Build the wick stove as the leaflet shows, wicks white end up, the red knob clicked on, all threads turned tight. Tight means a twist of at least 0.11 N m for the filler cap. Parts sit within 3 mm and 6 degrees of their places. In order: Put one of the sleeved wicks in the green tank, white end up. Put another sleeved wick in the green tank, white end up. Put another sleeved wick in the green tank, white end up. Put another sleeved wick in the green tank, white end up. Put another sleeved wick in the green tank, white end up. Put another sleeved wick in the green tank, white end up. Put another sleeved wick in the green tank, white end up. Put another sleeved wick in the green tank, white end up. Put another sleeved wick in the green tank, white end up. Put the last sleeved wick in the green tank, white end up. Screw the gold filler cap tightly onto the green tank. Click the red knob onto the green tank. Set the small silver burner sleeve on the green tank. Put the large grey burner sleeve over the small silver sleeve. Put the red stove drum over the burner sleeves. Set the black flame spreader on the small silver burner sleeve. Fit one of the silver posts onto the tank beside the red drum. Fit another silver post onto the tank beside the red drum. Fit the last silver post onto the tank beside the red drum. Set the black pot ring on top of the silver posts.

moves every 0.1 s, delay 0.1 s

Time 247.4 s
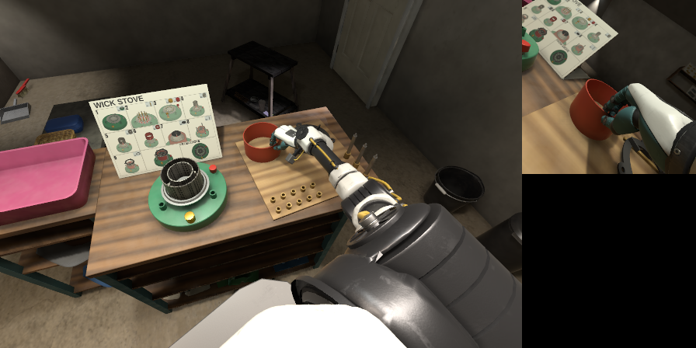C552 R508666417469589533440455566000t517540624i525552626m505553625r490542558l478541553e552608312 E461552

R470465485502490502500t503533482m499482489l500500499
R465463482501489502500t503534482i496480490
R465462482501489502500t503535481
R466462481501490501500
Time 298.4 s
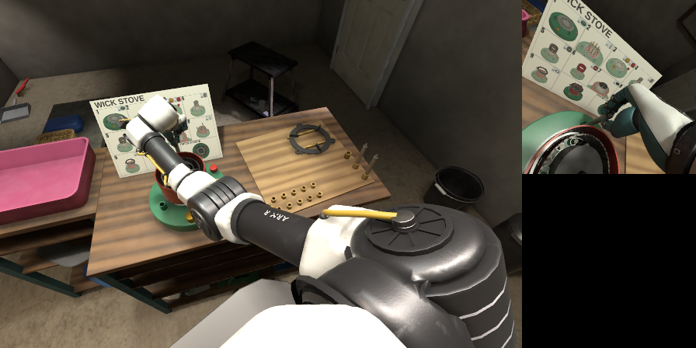C552 R423639395499600502483498599005t515535624i524555626m506556626r490543556l478542551e475595305 E461552

R499497498500514500500
R500497498500509500500
hold
hold
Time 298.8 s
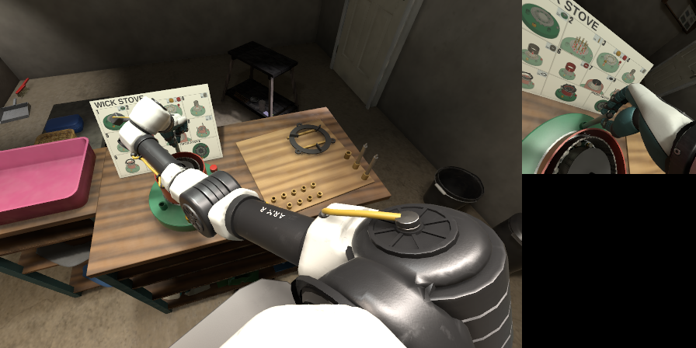C552 R422639395499600502498498600005t515535624i524555626m506556626r490543556l478542551e473592306 E461552

hold
hold
R500499498503501499500
R499500498505501497500
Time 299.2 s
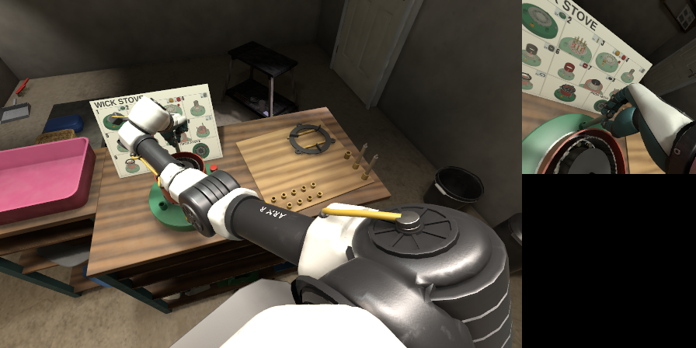C552 R422639395500600502499498600005t515535624i524555626m506556626r490543556l478542551e473592306 E461552

R499500498505500497500
hold
hold
hold
